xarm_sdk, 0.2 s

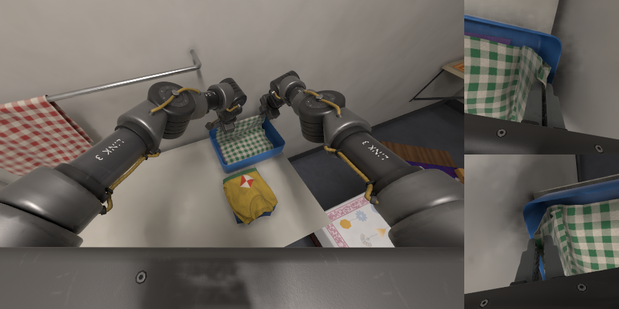R 783 -157 143, 41 16 -90, -83 -34 -44, 9. L 700 45 144, 41 17 -90, 83 34 44, 3. Base. Head 0 56. Camera 122 0 758, 56 0 -83, 0 -100 0
right.set_servo_cartesian([782.8, -156.9, 142.6, -153.8, -0.3, -67.6])
right.set_gripper_position(67)
left.set_servo_cartesian([699.6, 45.0, 143.8, 153.8, -0.1, 112.3])
left.set_gripper_position(20)
base.move(0.0, 0.0, 0.0)
head.move(0.0, 56.0)

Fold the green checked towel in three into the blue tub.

right.set_servo_cartesian([771.2, -160.8, 133.4, -155.0, -0.4, -67.6])
right.set_gripper_position(40)
left.set_servo_cartesian([689.1, 41.0, 134.7, 154.8, -0.4, 112.3])
left.set_gripper_position(39)
base.move(-0.1, 0.0, 0.0)
